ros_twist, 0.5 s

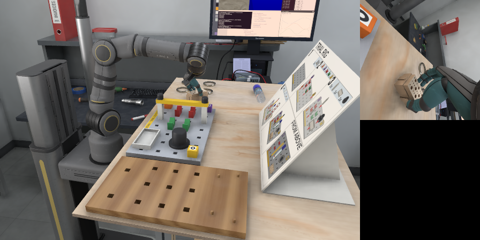R 390 154 35, 30 31 -90, -72 70 0, 46, tips 12 10 105, 18 68 105, 4 68 105. Base. Camera 578 -894 438, -21 87 -44, 97 23 -1

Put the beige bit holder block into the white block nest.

twist: {linear: {x: 0.001, y: -0.004, z: 0.000}, angular: {x: 0.00, y: 0.00, z: 0.00}}
gripper: {position: 0.027}
thumb: {thumb_x: 0.000, thumb_y: 0.009, thumb_z: 0.000}
index: {index_x: 0.000, index_y: -0.013, index_z: 0.000}
middle: {middle_x: 0.000, middle_y: -0.013, middle_z: 0.000}
cmd_vel: {linear: {x: 0.000, y: 0.000}, angular: {z: 0.000}}
